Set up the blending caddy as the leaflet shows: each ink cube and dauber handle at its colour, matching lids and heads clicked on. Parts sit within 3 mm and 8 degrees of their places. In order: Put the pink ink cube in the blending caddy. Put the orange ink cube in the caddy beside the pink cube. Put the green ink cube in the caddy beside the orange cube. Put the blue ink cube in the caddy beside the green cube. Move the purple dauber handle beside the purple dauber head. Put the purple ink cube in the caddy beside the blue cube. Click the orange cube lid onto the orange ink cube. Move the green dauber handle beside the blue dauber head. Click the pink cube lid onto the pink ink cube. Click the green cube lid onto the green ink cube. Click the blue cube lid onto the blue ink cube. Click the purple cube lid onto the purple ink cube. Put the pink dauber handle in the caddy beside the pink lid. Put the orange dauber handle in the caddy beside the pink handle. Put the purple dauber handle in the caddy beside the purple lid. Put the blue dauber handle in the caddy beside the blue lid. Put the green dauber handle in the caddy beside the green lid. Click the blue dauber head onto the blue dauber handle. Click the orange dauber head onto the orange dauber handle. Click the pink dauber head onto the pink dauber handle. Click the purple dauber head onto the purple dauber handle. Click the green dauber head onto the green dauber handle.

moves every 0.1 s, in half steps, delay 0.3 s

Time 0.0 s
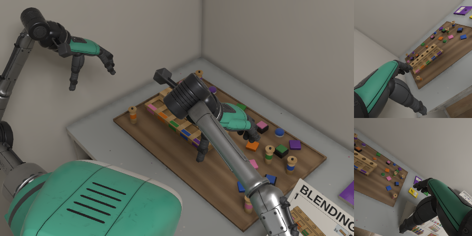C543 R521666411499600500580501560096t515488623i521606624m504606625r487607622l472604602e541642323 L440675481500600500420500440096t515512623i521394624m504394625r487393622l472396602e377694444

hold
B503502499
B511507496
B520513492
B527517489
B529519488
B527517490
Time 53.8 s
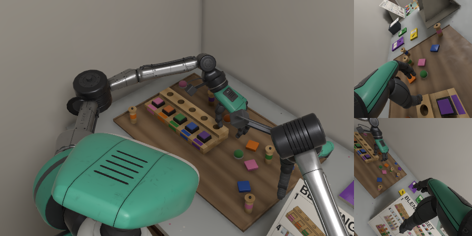C543 R553662388500600499551501586096t515488623i521606624m504606625r487607622l472604602e561660299 L542731488499600499417500555051t515487624i523420625m506420625r490461564l479460557e444687482

L522524496r500499501
L504514501r500499501
Ll501501501
L500500500
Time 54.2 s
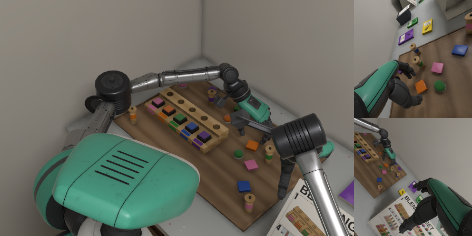C543 R553662388500600499551501586096t515488623i521606624m504606625r487607622l472604602e561660299 L554738486498600500411499545052t515487624i523420625m506420625r490460565l478460559e453688481

hold
L499502498t500497500i500503500m500502500
L499520498500498500500t500495500i500505500m500504500
L499536496m500504500
L499536496t500496500i500505500m500504500
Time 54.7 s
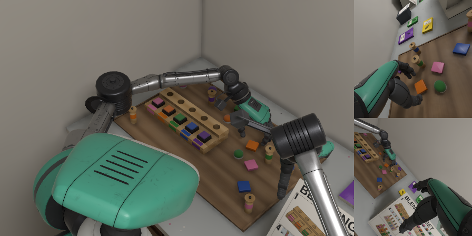C543 R553662388500600499551501586096t515488623i521606624m504606625r487607622l472604602e561660299 L555738486499600500411499545051t515487624i523420625m506420625r490460566l479461560e453688481

L499520498t500497500i500505500m500504500
L500508500t500497500i500505500m500504500
Lt499497500i500505500m500504500
Lt499497500i500505500m500504500
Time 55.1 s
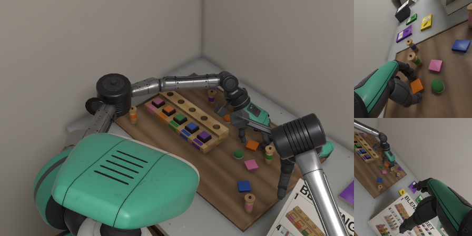C543 R553662388500600499551501586096t515488623i521606624m504606625r487607622l472604602e561660299 L555745485499600500410499544041t515481624i523426625m506425625r490460566l479461560e453691481

L500498500t500497500i500505500m500504500
L496486501t500500501i500502500m500504500
L487470505500502500500t500501501i500499500m500504501
L462444518498506501500t500501500m500504500
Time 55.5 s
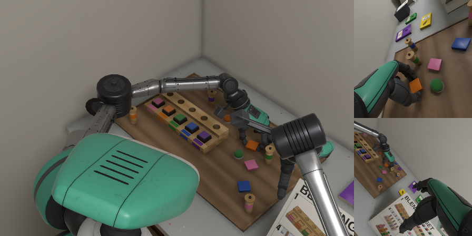C543 R553662388500600499551501586096t515488623i521606624m504606625r487607622l472604602e561660299 L555745485499600500410499545033t515479624i523432625m506430625r490460566l479461560e453691481

L438426533498510501500t501489498i500505499m500502499e450476503
L413420547499514498500t503472492i499514496m500509495r500500498l500500498
L396428553500516500500t504458484i498521493m499517492r500500497
L389452557498518501500t505457481i497523492m499520491l501500497
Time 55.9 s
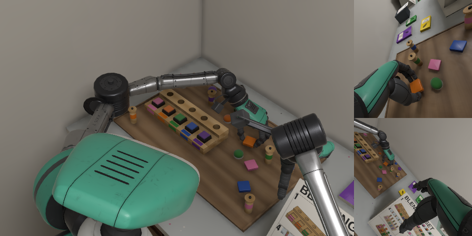C543 R553662388500600499551501586096t515488623i521606624m504606625r487607622l472604602e561660299 L550737488499600499412499547033t515481625i524432626m506433626r490460566l479461560e447688482

L389474557498518501500t505457481i496523491m499521491r500500497
L389492557498518501500i496523491r500500497l501499497e444504497
L387500558499518503500
L388506560499518503500i497524491r500500497l500500498
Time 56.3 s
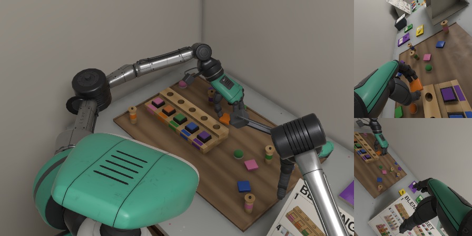C543 R553662388500600499551501586096t515488623i521606624m504606625r487607622l472604602e561660299 L529725499500600499418501557027t515476624i525434625m505433625r490460563l479461557e433688483

L389514557500518500500l500500498
L396526553500518500500r500499497l500500498
L408534546499516503500
L437530531499510503500l500499498
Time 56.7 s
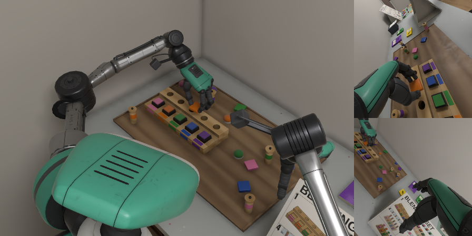C543 R553662388500600499551501586096t515488623i521606624m504606625r487607622l472604602e561660299 L506725512500600499426501567027t515476624i525434625m505433625r491460560l479461554e424689482

L466520519501506502500r499499498
L486510507
hold
Lr500498499l500499499
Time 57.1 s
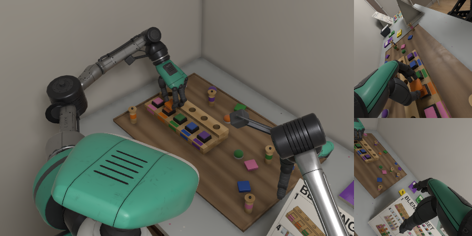C543 R553662388500600499551501586096t515488623i521606624m504606625r487607622l472604602e561660299 L490731520500600498432501573027t515476624i524434625m505433625r491459557l479460552e420692481

hold
hold
L500506500498500501500
L503514501498502501500
L503520501
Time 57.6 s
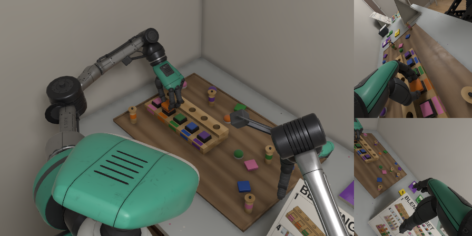C543 R553662388500600499551501586096t515488623i521606624m504606625r487607622l472604602e561660299 L489732521500600499433501574027t515476624i524434625m505433625r490457556l478459551e420692481

L500522500
L498526501
L497528499
L498528501
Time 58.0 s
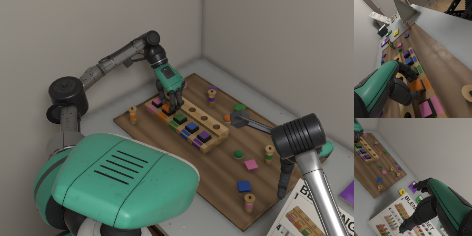C543 R553662388500600499551501586096t515488623i521606624m504606625r487607622l472604602e561660299 L489735521499600498433501575027t515476624i524434625m505433625r490457556l478459551e421692481

L498522501e501498502
L499506503
L499492503
L498490501
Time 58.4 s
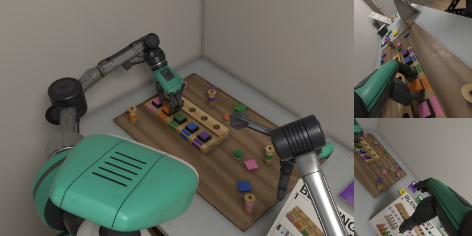C543 R553662388500600500551500586096t515488623i521606624m504606625r487607622l472604602e561660299 L489736521500600498433501575027t514477624i524435625m505434624r490457556l478459551e421692481

hold
hold
hold
hold
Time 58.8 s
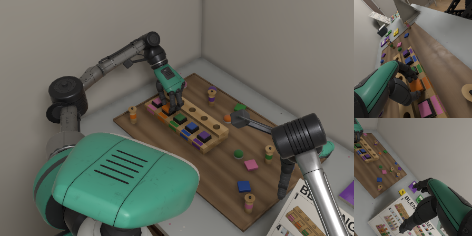C543 R553662388500600499551501586096t515488623i521606624m504606625r487607622l472604602e561660299 L489735521499600498433501575027t514476624i524434625m505434625r490457556l478459551e421692481

hold
L500506500t502476493i498512497m500511496
L500510500t499500500i500501500m500501500
Lt500501500i500499500m500499500
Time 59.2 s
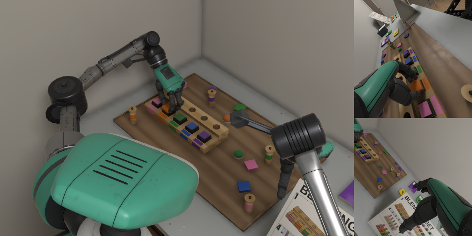C543 R553662388500600499551501586096t515488623i521606624m504606625r487607622l472604602e561660299 L489735521499600498433501575027t514476624i524434625m505434625r490457556l478459551e421692481

Lt500501500i500498500m500499500
L498500501t501501500i500498500m500498500
L498494501t501502500i500497500m500497500
L498482501t501507500i500492500m500491500r500502504l501502502
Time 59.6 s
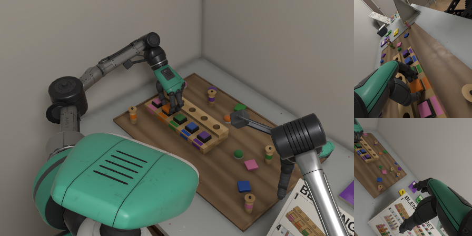C543 R553662388500600499551501586096t515488623i521606624m504606625r487607622l472604602e561660299 L489736521499600498433501575032t514479624i524432626m505432625r490457556l478459551e421692481

L502468499i500491500m501490500l500502505
L516448490500494500500t500504500i499493500m501494500r500502507l500501504
L535432479500488500500r500500504l500501506
L562438460500480500500t500499500r500500504
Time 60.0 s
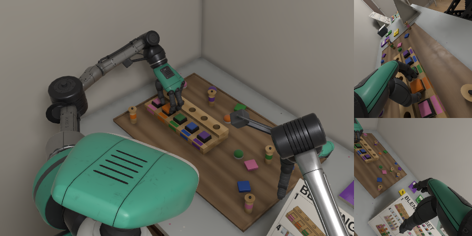C543 R553662388500600499551501586096t515488623i521606624m504606625r487607622l472604602e561660299 L489733521499600498433501575045t515484624i524425626m505424625r490458559l479460553e421691481

L585458446500472500500l501500504e503484501
L598480435500466500500r500500502
L601492432500464500500r500500502
L603498431499464498500
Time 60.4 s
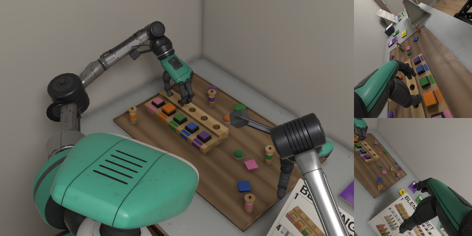C543 R553662388500600499551501586096t515488623i521606624m504606625r487607622l472604602e561660299 L501721514499600498424500565048t515485624i524422626m506422625r490459564l479461559e422688481

L604498430501464497500r500501501
L604500430501464497500e538484505
L604500430500466500500e546478503
L604502430500466500500e556478501
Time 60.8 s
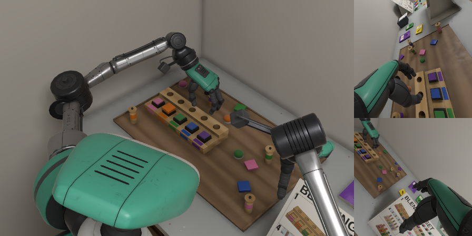C543 R553662388500600499551501586096t515488623i521606624m504606625r487607622l472604602e561660299 L522720499499600498410500543047t515484624i523422626m506422625r490459566l479461560e426687482

L604504430502464499500e563476498
L604512430501464497500e573476495
L603520431501466497500e581476490
L591528439502470499500
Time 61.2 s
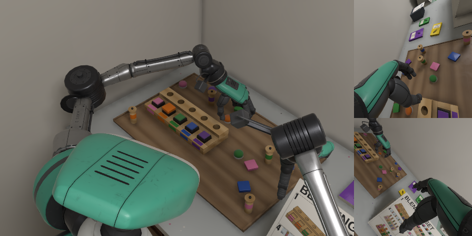C543 R553662388500600499551501586096t515488623i521606624m504606625r487607622l472604602e561660299 L543720485498600499402498519047t515484624i523422626m506422625r490460566l479461560e438682482

L574528452502474499500
L545524471499484498500
L519516487501492497500
L503508497
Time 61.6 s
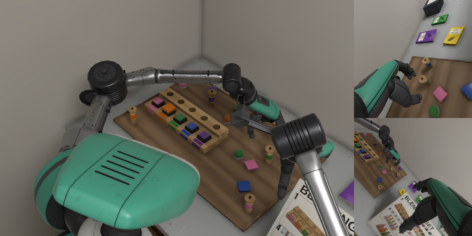C543 R553662388500600499551501586096t515488623i521606624m504606625r487607622l472604602e561660299 L562725472498600499400498497047t515484624i523422626m506422625r490460566l479461560e454678479

hold
L500500500500500500500
hold
L500504500t500497500i500503500m500503500
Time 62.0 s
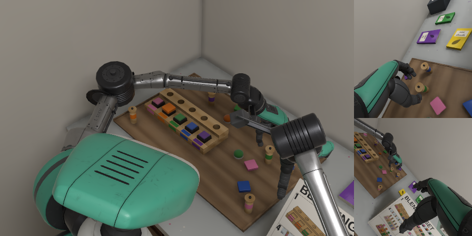C543 R553662388500600499551501586096t515488623i521606624m504606625r487607622l472604602e561660299 L564727470499600499400499493047t515484624i523422626m506422625r490460566l479461560e456678479

L498522501t500491500i500509500m500508500
L498540501t500488500i500512500m500512500
L498552501t500488500i500513500m500512500e499512503
L498548501t500491500i500506500m500505500
L499534498t500496500i500505500m500505500
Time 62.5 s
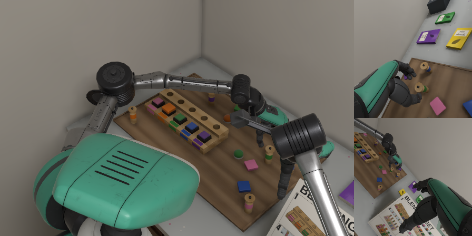C543 R553662388500600499551501586096t515488623i521606624m504606625r487607622l472604602e561660299 L564731470499600499400499493037t515479625i524428626m506427625r490460566l479461560e456680479

L497520499t500500499m500501500
L500508500t501489497i499508498m500507498r500500499l500500499
Lt502479493i498512496m500510496r500500497l500500497
L500500500t503477492i498512496m500511496
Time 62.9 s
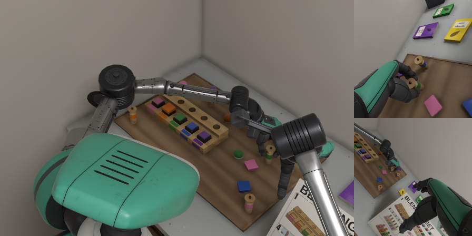C543 R553662388500600499551501586096t515488623i521606624m504606625r487607622l472604602e561660299 L564739470499600499400499493018t515470625i524437626m506436625r490460566l479461560e456682479

Lt502479493r500500497
Lt502483495i499510497m499509497r500500497l501499498
L500498500t501486495i499508497m499508497l501499498
L498486507t501488497i499506498m499506498r500500497l501499498
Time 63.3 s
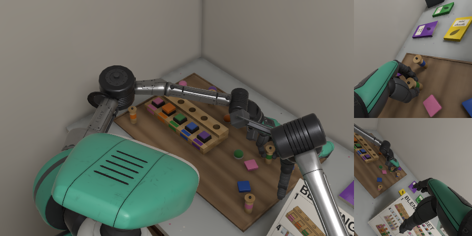C543 R553662388500600499551501586096t515488623i521606624m504606625r487607622l472604602e561660299 L564740470499600499400499493014t515468624i523440625m507438625r490460563l479461557e456682479

L495474521500498500500t501492497i499504498m500504498r500500497l500500498
L488466549501494502500t501494498i499503499l500500498
L479468578501492502500t500495499m500503499r500499498l500500498
L475480596499490503500t500492498i499504499l500499498e482502504
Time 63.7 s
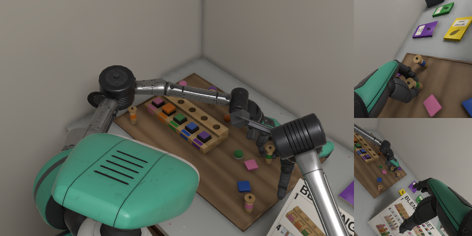C543 R553662388500600499551501586096t515488623i521606624m504606625r487607622l472604602e561660299 L564738471499600499400499493014t515468624i524440625m506438625r490460560l479460555e455682479

L476498598499490503500t501488497i499506498m500505498e491504503
L484512572r499499499
L490516542501496502500t501489497m500506498l500499499
L495510517t501490498i499505499r499499499
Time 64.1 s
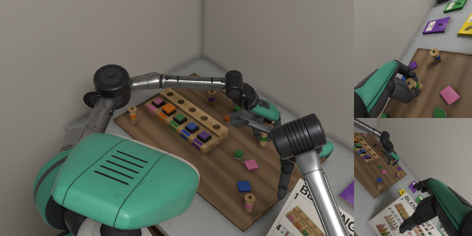C543 R553662388500600499551501586096t515488623i521606624m504606625r487607622l472604602e561660299 L560733487498600499401497487015t515469624i524440625m506438625r491459558l479459552e452682480

Lt501491498m500505498r500499499
L500500500
Lt500493498i499504499m500504498
L499502498t500496499i499502499m500502499r500500501l500501501
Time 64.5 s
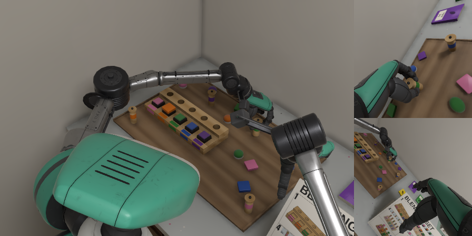C543 R553662388500600499551501586096t515488623i521606624m504606625r487607622l472604602e561660299 L558736496497600498401496484014t515468624i524440625m506438625r490458557l478458551e452684481

L499510496501500497500t500497499r500500502l501501502
L498518494502500495500t500498499i500501499r500501503l501501503
L499520496t500497499r500501503l501501503
L499516498t500493498i500503499m500503499
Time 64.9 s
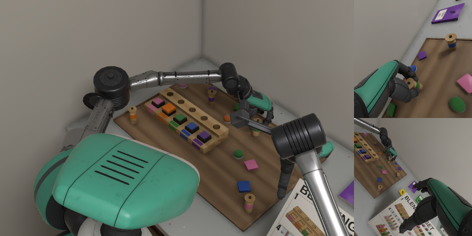C543 R553662388500600499551501586096t515488623i521606624m504606625r487607622l472604602e561660299 L558736496497600499401497484015t515469624i524440625m506438625r490458557l478458551e452684481

L500510500t501489497i499505499m500505498r500499500l500500499
Lt501486496i499506498m500506497r500499498
Lt501486496i499507498m500507497r500499497
Li499506498l500499498
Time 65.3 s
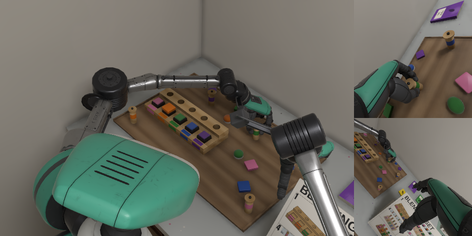C543 R553662388500600499551501586096t515488623i521606624m504606625r487607622l472604602e561660299 L558740495499600500401499484015t515469624i524440625m506438625r490459560l479460555e451685481

Lt501490498i499504499m500505499
L498500501t500497500i499501500m500502500r500500501l500500501
L498498501t500501500i500499500m500499500
Lt500501500i500499500
L500498500t500502499i500498499m500498499
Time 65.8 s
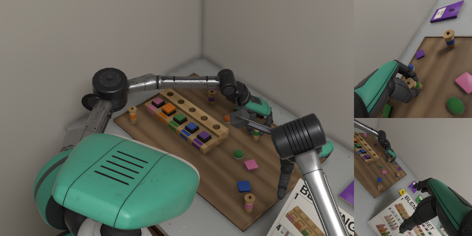C543 R553662388500600499551501586096t515488623i521606624m504606625r487607622l472604602e561660299 L558740495499600500401499484015t515469624i524440625m506438625r490458557l478459552e451685481

L500490500t500502500i500498500m500498500
L500482500t500506500i500492500m500494500r500501501l500501501
L500474500t500511500i500487500m500489500r500500502l500500502
L500468500t500514500i500484500m500485500r500499503l500500503
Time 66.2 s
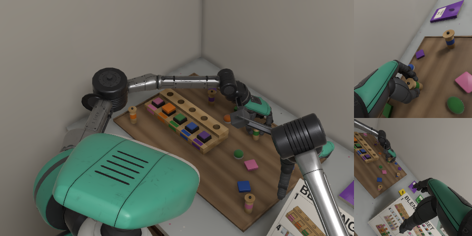C543 R553662388500600499551501586096t515488623i521606624m504606625r487607622l472604602e561660299 L558739495499600500401499484019t515471624i524438625m506436625r490458559l478459553e451685481

L500454500r499499504l500500503
L499446498r500500502e501476496
L498458488500498500500r500500502l500500502
L494478472500496500500r500501501
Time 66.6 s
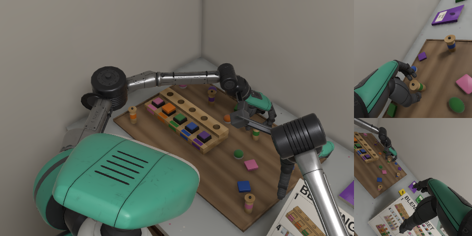C543 R553662388500600499551501586096t515488623i521606624m504606625r487607622l472604602e561660299 L558733495499600500401499484048t515484624i524422625m506421625r490457562l478459556e451683481

L487502441500494500500
L481518413500490500500r500501501l501501501
L476538394498488501500r500501501
L476550394498490501500
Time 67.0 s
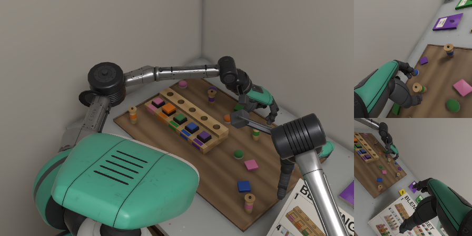C543 R553662388500600499551501586096t515488623i521606624m504606625r487607622l472604602e561660299 L557727489499600500402499482051t515487624i524420625m506419625r490458564l478459558e448680481

L482546415498492501500r500501501l500501501e500498500
L488532445498494501500r500501501e504498499
L495514474e502498499
L497504492r500500501
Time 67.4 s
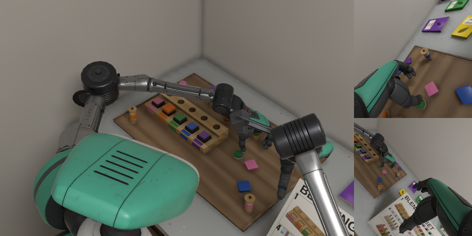C543 R553662388500600499551501586096t515488623i521606624m504606625r487607622l472604602e561660299 L552736469499600500403499474052t515487624i524420625m506419625r490459565l479461559e445680481

hold
hold
L498520501t500497500i500503500m500502500
L498540501t500495500i500505500m500504500
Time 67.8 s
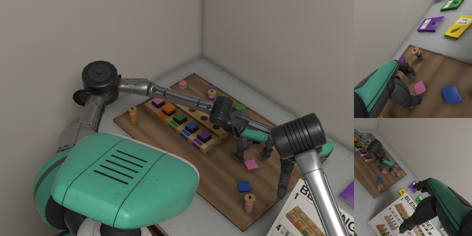C543 R553662388500600499551501586096t515488623i521606624m504606625r487607622l472604602e561660299 L551738466499600499404499473052t515487624i524420625m506419625r490460566l478461560e445679481

L496540501m500504500
L498522501502500499500t500496500i500505500m500504500
Lt500496500i500504500m500504500
L500502500i500504500m500504500
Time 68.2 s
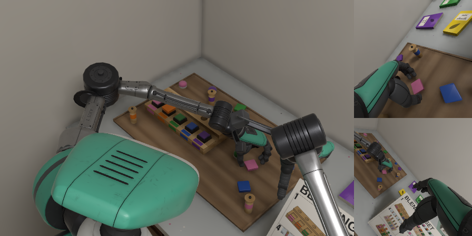C543 R553662388500600499551501586096t515488623i521606624m504606625r487607622l472604602e561660299 L551744466499600499404499473044t515483624i524424625m506423625r490460566l478461560e446682481

L500500500t500496500i500504500m500504500
L500498500t500496500i500504500m500504500
L498486501500498500500i500504500m500504500
L493470505500494500500t500501500i499500500m500504500
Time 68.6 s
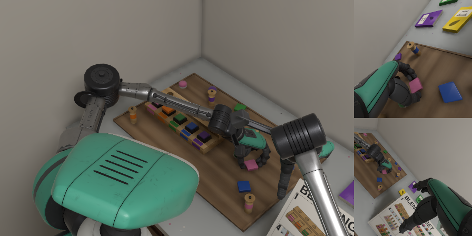C543 R553662388500600499551501586096t515488623i521606624m504606625r487607622l472604602e561660299 L551746466499600500404499473035t515479624i524429625m506428625r490460566l478461560e446682481

L479444518500484500500m500504500e474478499
L460424536500468500500t501491498i499504499m500502499r500500499
L441418553500452500500t502473492i499513497m500509496r500500497l501499498
L426430565500442500500t504459484i498520494m500516493
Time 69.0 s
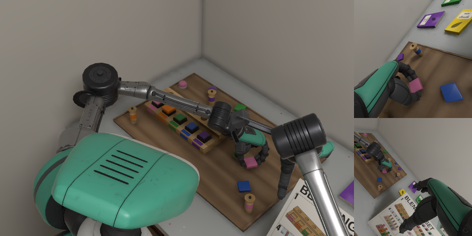C543 R553662388500600499551501586096t515488623i521606624m504606625r487607622l472604602e561660299 L549740468499600500405499467033t515479624i523431625m506432625r490460566l478461560e443680481

L420452574501436502500t505458482i497522493m499519492r500500497l501499497
L420476574499434503500t505459482i497523492m499520492r500500497e454500496
L420492574501434502500l501500498e458504496
L418498574501434502500t505459481r500500497l500500498e463512497
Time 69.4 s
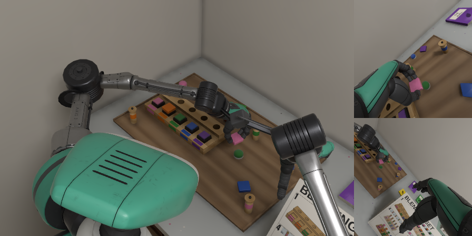C543 R553662388500600499551501586096t515488623i521606624m504606625r487607622l472604602e561660299 L535725481500600500425500434028t515474624i524432625m507432625r490460563l479460558e431678481

L418498574501434502500m499520491l500500498e469510496
L418500574501434502500e475508496
L419498576501434502500r500499497l500499498
L418502574501434502500
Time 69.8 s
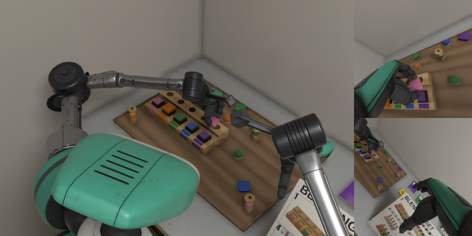C543 R553662388500600499551501586096t515488623i521606624m504606625r487607622l472604602e561660299 L518724496500600500464500407027t515474624i524432625m507432625r490460560l479460555e423680480

L418504574501434502500
L418506574501434502500r500499498l500499498
L418512574501434502500
L418520574501434504500
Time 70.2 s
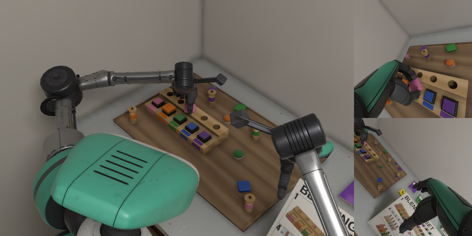C543 R553662388500600499551501586096t515488623i521606624m504606625r487607622l472604602e561660299 L502724512501600500510500401027t515474624i524432625m507432625r490459557l478459553e418683479

L425528568501440504500t506459481r499499499e504504501
L436530557501448502500e504498501
L457524539501464502500
L478514521503482501500
